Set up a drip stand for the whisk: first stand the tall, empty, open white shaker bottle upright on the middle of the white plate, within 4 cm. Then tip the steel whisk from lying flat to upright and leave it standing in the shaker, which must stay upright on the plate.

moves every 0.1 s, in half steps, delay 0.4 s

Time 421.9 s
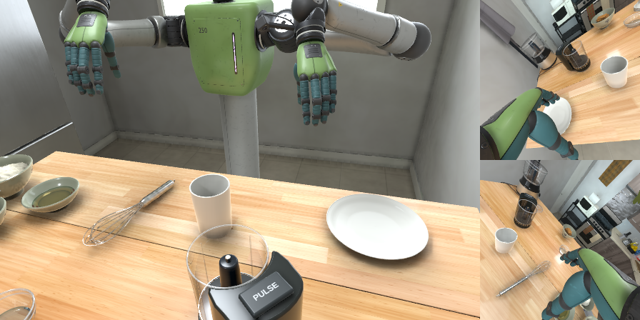C531 R424542415500600500500500400096t515488623i521606624m504606625r487607622l472604602e371528498 L531564411500600500500500600096t515512623i521394624m504394625r487393622l472396602e607543464

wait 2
Li501500500r500511501l500502501
Li502500500m501500500r500542494l502524507
Lm502500500r502564467l506554496
Lr503553448l507562468
Li501500500r502524454l504539454
Lr501504475l502513462
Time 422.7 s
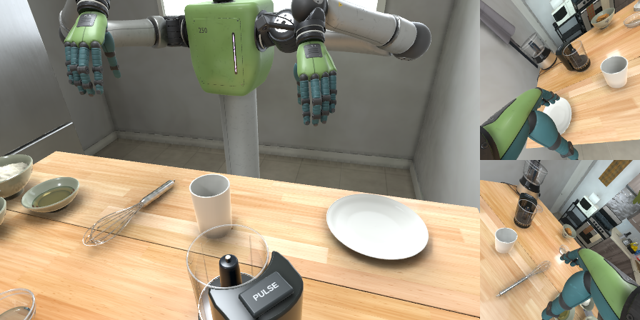C531 R424542415500600500500500400096t515488623i521606624m504606625r487607622l472604602e371528498 L531564411500600500500500600096t515512623i522395624m504394625r487399622l472397603e607543464

Ll500499483
Lr500500497
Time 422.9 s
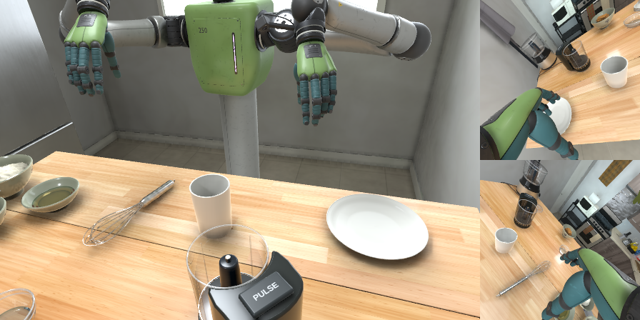C531 R424542415500600500500500400096t515488623i521606624m504606625r487607622l472604602e371528498 L531564411500600500500500600096t515512623i523395624m505394625r488435615l474421609e607543464

L489502494500502500500r500500498l501500498
L470504484500506500500
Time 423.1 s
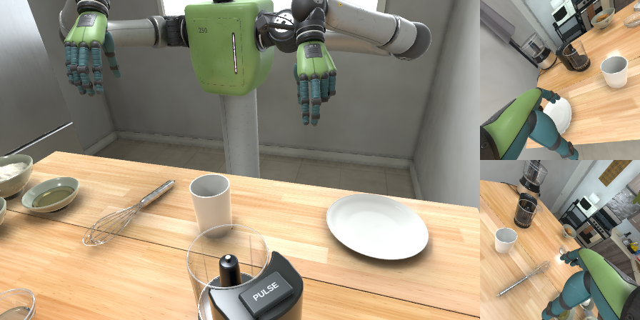C531 R424542415500600500500500400096t515488623i521606624m504606625r487607622l472604602e371528498 L531564411500600500500500600096t515512623i523394624m506394625r490460575l478462578e607543464

L448506472500514500500r500500499
L434510463500520500500
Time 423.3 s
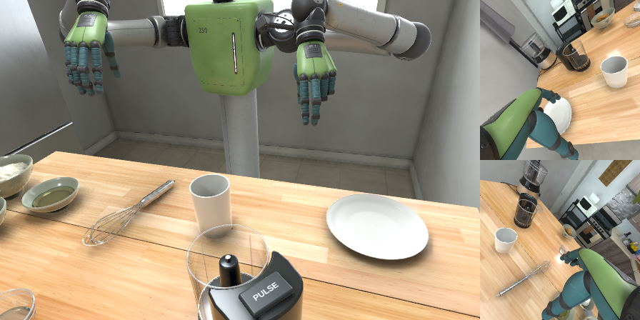C531 R424542415500600500500500400096t515488623i521606624m504606625r487607622l472604602e371528498 L531564411500600500500500600096t515512623i524395624m506394625r490460568l478461561e607543464

L422512459500526500500
L415512456500532500500
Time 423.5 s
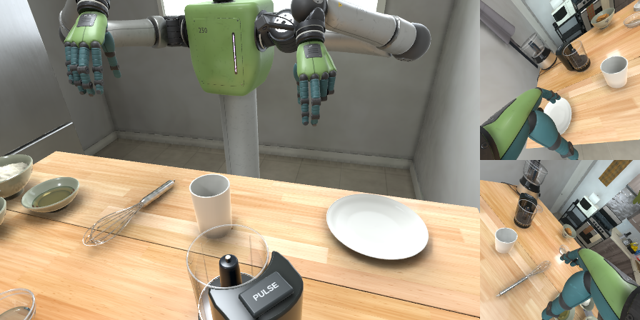C531 R424541415500600500500500400096t515488623i521606624m504606625r487607622l472604602e371528498 L529564410500600500501500600096t515512623i524395624m506394625r490460567l479461560e603549460

L413512453498536500500
L411516453498540500500
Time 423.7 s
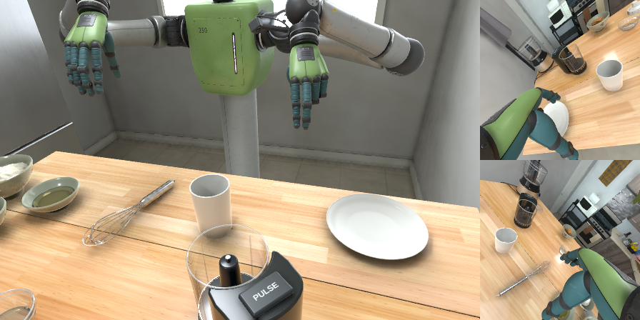C531 R424542415500600500500500400096t515488623i521606624m504606625r487607622l472604602e371528498 L523565406500600501508499600096t515512623i524395624m506394625r490460566l479461560e596556453

L413518453498540502500
L413522453500538502500
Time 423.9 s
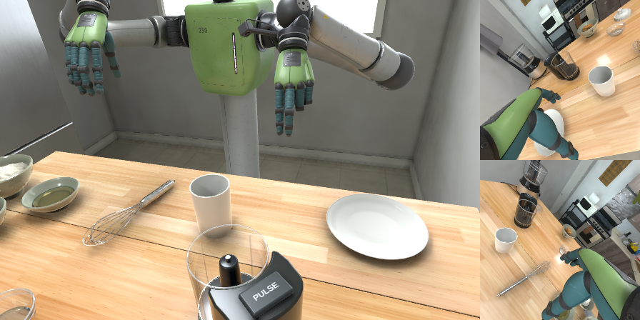C531 R424542415500600500500500400096t515488623i521606624m504606625r487607622l472604602e371528498 L516566403500600501515499599096t515512623i524395624m506394625r490460566l479461560e591559449

L419526456500534502500
L428530460498528502500
